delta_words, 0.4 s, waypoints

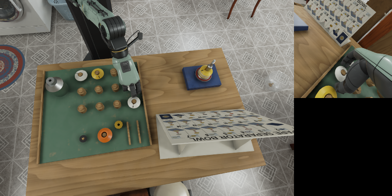R -30 673 317, 0 100 0, 35 0 -94, 67, tips 19 13 149, 31 99 150, 8 99 150, -13 48 80. Base. Camera 707, 6 94 35, 100 -6 0

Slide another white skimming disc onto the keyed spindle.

R up 1 near 1 close 17t500510500i500492500m500492500r500500499
